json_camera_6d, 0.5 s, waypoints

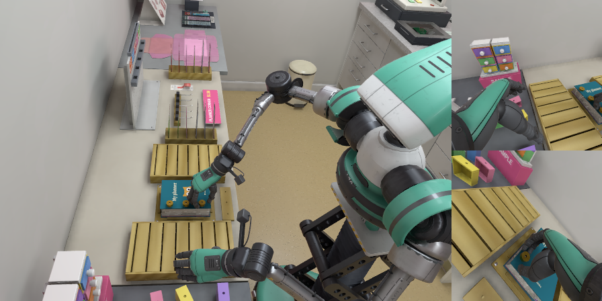R -80 181 1258, -7 74 67, -92 21 -33, 31, tips 14 24 125, 24 70 126, 7 70 125, -10 40 63, -22 40 56. L -65 279 940, -17 26 95, 98 -4 18, 96, tips 15 12 123, 21 -106 124, 4 -106 125, -13 -107 122, -28 -104 102. Base. Camera 1001, 9 -75 -65
{"right": {"position": [-0.080, 0.181, 1.258], "rotation": [0.388, 0.635, -0.668, -0.919, 0.211, -0.333], "gripper": 0.031, "thumb": [0.014, 0.024, 0.125], "index": [0.024, 0.070, 0.126], "middle": [0.007, 0.070, 0.125], "ring": [-0.010, 0.040, 0.063], "little": [-0.022, 0.040, 0.056]}, "left": {"position": [-0.065, 0.279, 0.940], "rotation": [-0.082, -0.966, 0.245, 0.982, -0.037, 0.183], "gripper": 0.096, "thumb": [0.015, 0.012, 0.123], "index": [0.021, -0.106, 0.124], "middle": [0.004, -0.106, 0.125], "ring": [-0.013, -0.107, 0.122], "little": [-0.028, -0.104, 0.102]}, "base": [0.000, 0.000, 0.000]}

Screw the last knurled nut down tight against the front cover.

{"right": {"position": [-0.081, 0.179, 1.258], "rotation": [0.893, 0.343, -0.292, -0.444, 0.567, -0.694], "gripper": 0.029, "thumb": [0.015, 0.024, 0.125], "index": [0.024, 0.069, 0.126], "middle": [0.007, 0.070, 0.125], "ring": [-0.010, 0.040, 0.066], "little": [-0.022, 0.039, 0.058]}, "left": {"position": [-0.065, 0.278, 0.940], "rotation": [-0.084, -0.965, 0.249, 0.982, -0.038, 0.182], "gripper": 0.096, "thumb": [0.015, 0.012, 0.123], "index": [0.021, -0.106, 0.124], "middle": [0.004, -0.106, 0.125], "ring": [-0.013, -0.107, 0.122], "little": [-0.028, -0.104, 0.102]}, "base": [0.000, 0.000, 0.000]}
